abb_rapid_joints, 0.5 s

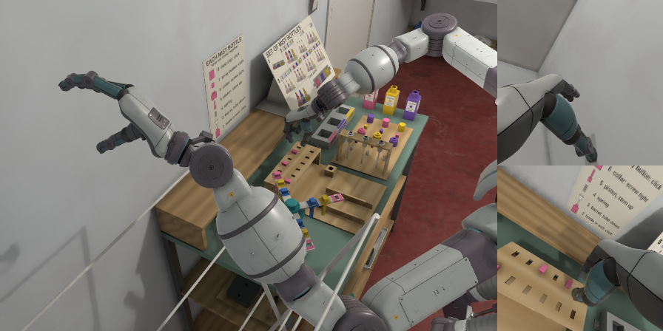R joints 126 40 -110 104 56 -60 75, 801 -113 143, -1 0 -100, 100 3 -1, 15, tips 22 33 153, 23 83 155, 8 54 92. L joints 84 56 -10 88 8 -29 34, 866 667 702, 91 37 -18, -20 0 -98, 119, tips 21 14 152, 30 -130 154, 6 -130 154. Torso joints 438. Camera 232 1080 1158, 42 -63 -65, -85 -53 -4
T_ROB_R: MoveAbsJ [125.8,40.4,-110.5,103.9,56.0,-59.6,75.4], vmax, fine, tool0;
T_ROB_R: g_MoveTo 15.0;
T_ROB_R: Set_thumb [21.5,33.0,153.2];
T_ROB_R: Set_index [22.9,83.0,155.1];
T_ROB_R: Set_middle [8.2,54.0,92.4];
T_ROB_L: MoveAbsJ [83.8,56.4,-10.5,88.2,7.6,-28.7,33.6], vmax, fine, tool0;
T_ROB_L: g_MoveTo 119.0;
T_ROB_L: Set_thumb [21.4,13.5,151.9];
T_ROB_L: Set_index [29.9,-129.6,153.6];
T_ROB_L: Set_middle [5.8,-130.2,154.5];
Set_torso [438.5];

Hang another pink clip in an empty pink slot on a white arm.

T_ROB_R: MoveAbsJ [125.2,39.9,-110.4,103.6,55.2,-60.1,76.7], vmax, fine, tool0;
T_ROB_R: Set_thumb [21.8,33.1,153.1];
T_ROB_R: Set_index [22.6,82.5,155.0];
T_ROB_R: Set_middle [8.5,54.1,92.2];
T_ROB_L: Set_index [30.0,-129.6,153.6];
T_ROB_L: Set_middle [5.8,-130.1,154.5];
